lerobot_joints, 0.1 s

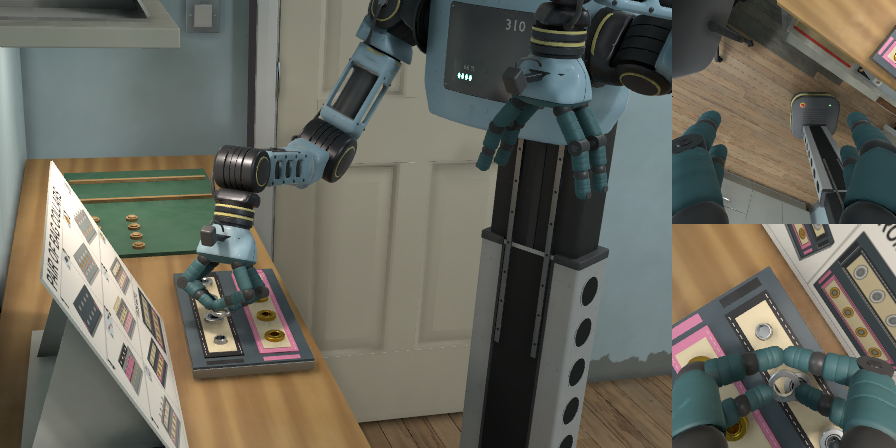R joints 23 13 -23 87 22 -79 86, 565 -136 906, 37 19 -91, 45 -89 0, 0, tips 19 -7 109, 19 6 108, -19 17 109, -19 -17 109. L joints 126 65 -110 109 108 -98 133, 431 290 1209, 0 0 -100, 0 -100 0, 112, tips 19 66 131, 19 -66 131, -19 -66 131, -19 66 131. Torso joints 816. Base. Camera 1326 813 1494, -68 -65 -34, -70 71 5
{"right_j1.pos": 22.8, "right_j2.pos": 12.5, "right_j3.pos": -23.4, "right_j4.pos": 86.7, "right_j5.pos": 22.0, "right_j6.pos": -78.6, "right_j7.pos": 85.6, "right_grip.pos": 0, "right_thumb_x.pos": 18.6, "right_thumb_y.pos": -6.6, "right_thumb_z.pos": 108.6, "right_index_x.pos": 18.6, "right_index_y.pos": 6.4, "right_index_z.pos": 108.4, "right_middle_x.pos": -18.6, "right_middle_y.pos": 17.0, "right_middle_z.pos": 108.7, "right_ring_x.pos": -18.6, "right_ring_y.pos": -17.3, "right_ring_z.pos": 108.6, "left_j1.pos": 126.3, "left_j2.pos": 64.8, "left_j3.pos": -109.9, "left_j4.pos": 108.9, "left_j5.pos": 108.4, "left_j6.pos": -97.7, "left_j7.pos": 132.7, "left_grip.pos": 100, "left_thumb_x.pos": 18.6, "left_thumb_y.pos": 66.1, "left_thumb_z.pos": 131.0, "left_index_x.pos": 18.6, "left_index_y.pos": -66.1, "left_index_z.pos": 131.0, "left_middle_x.pos": -18.6, "left_middle_y.pos": -66.1, "left_middle_z.pos": 131.0, "left_ring_x.pos": -18.6, "left_ring_y.pos": 66.1, "left_ring_z.pos": 131.0, "t1.pos": 816.3, "forward.pos": 0.0, "left.pos": 0.0, "turn_left.pos": 0.0}

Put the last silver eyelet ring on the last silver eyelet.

{"right_j1.pos": 31.8, "right_j2.pos": 7.8, "right_j3.pos": -26.6, "right_j4.pos": 72.7, "right_j5.pos": 26.8, "right_j6.pos": -74.5, "right_j7.pos": 74.2, "right_grip.pos": 0, "right_thumb_x.pos": 18.6, "right_thumb_y.pos": -5.6, "right_thumb_z.pos": 107.9, "right_index_x.pos": 18.6, "right_index_y.pos": 4.6, "right_index_z.pos": 107.2, "right_middle_x.pos": -18.6, "right_middle_y.pos": 15.1, "right_middle_z.pos": 107.4, "right_ring_x.pos": -18.6, "right_ring_y.pos": -15.0, "right_ring_z.pos": 107.5, "left_j1.pos": 126.4, "left_j2.pos": 64.8, "left_j3.pos": -109.9, "left_j4.pos": 108.9, "left_j5.pos": 108.5, "left_j6.pos": -97.8, "left_j7.pos": 132.8, "left_grip.pos": 100, "left_thumb_x.pos": 18.6, "left_thumb_y.pos": 66.1, "left_thumb_z.pos": 131.0, "left_index_x.pos": 18.6, "left_index_y.pos": -66.1, "left_index_z.pos": 131.0, "left_middle_x.pos": -18.6, "left_middle_y.pos": -66.1, "left_middle_z.pos": 131.0, "left_ring_x.pos": -18.6, "left_ring_y.pos": 66.1, "left_ring_z.pos": 131.0, "t1.pos": 816.3, "forward.pos": 0.0, "left.pos": 0.0, "turn_left.pos": 0.0}
